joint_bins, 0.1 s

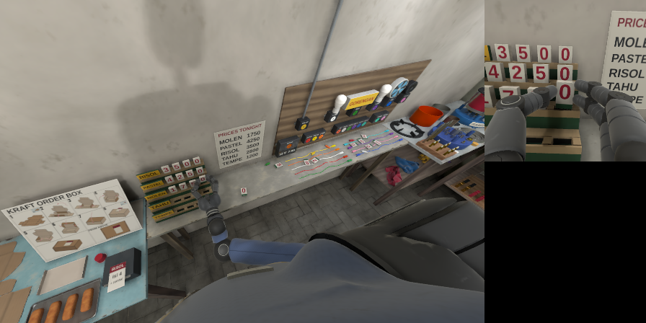R joints 4 21 -64 110 64 -10 95, 665 -10 160, 100 2 5, 2 -100 -3, 28, tips 0 -26 175, 15 25 177, -15 25 177. Torso joints 852. Base. Head -21 49. Camera 126 -32 885, 61 -23 -75, -36 -93 0

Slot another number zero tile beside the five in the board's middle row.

128 128 128 127 129 128 128 23 128 128 128 128 128 128 128 128 128 128 128 128 128 128 128
